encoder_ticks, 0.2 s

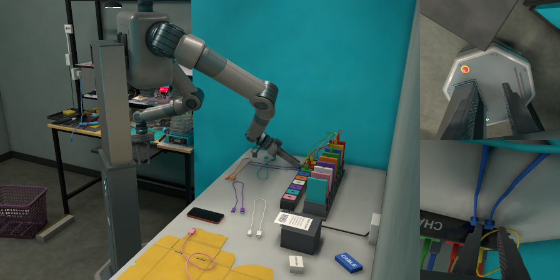R joints 61 17 -122 74 12 -77 -46, 699 -235 843, 71 -44 -56, 52 85 -1, 25. L joints 40 -11 143 112 152 81 124, 85 329 735, -4 -23 -97, 99 -16 0, 40. Torso joints 937. Base. Camera -393 -1644 1605, 38 86 -35, 91 -41 0
2737,2244,658,2887,2182,1170,1528,25,2507,1921,3670,3320,3773,2968,3461,40,937,0,0,2048

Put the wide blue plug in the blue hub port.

2737,2240,660,2874,2179,1183,1528,25,2507,1921,3670,3321,3773,2969,3460,40,937,0,0,2048
